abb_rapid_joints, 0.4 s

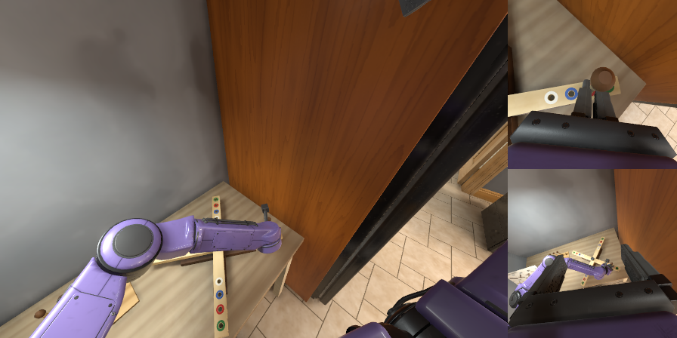R joints -20 123 -84 81 75 130 -22, 344 -275 1607, 67 42 -61, 43 -89 -15, 94. L joints 94 -16 58 78 43 59 74, 483 -201 919, 52 -26 -81, -44 -90 0, 10. Torso joints 838. Base. Camera 132 -27 1565, 74 -24 -63, -31 -95 0
T_ROB_R: MoveAbsJ [-19.8,123.4,-84.2,80.8,75.1,130.1,-22.3], vmax, fine, tool0;
T_ROB_R: g_MoveTo 94.0;
T_ROB_L: MoveAbsJ [93.6,-15.8,58.4,77.8,43.0,58.5,73.6], vmax, fine, tool0;
T_ROB_L: g_MoveTo 10.5;
Set_torso [837.7];
Set_base [0.0,0.0,0.0];

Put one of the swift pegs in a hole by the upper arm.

T_ROB_R: MoveAbsJ [-19.7,123.6,-84.3,80.5,75.0,130.1,-22.4], vmax, fine, tool0;
T_ROB_L: MoveAbsJ [91.6,-16.0,57.9,76.4,41.7,57.9,73.7], vmax, fine, tool0;
T_ROB_L: g_MoveTo 0.3;
Set_torso [836.7];
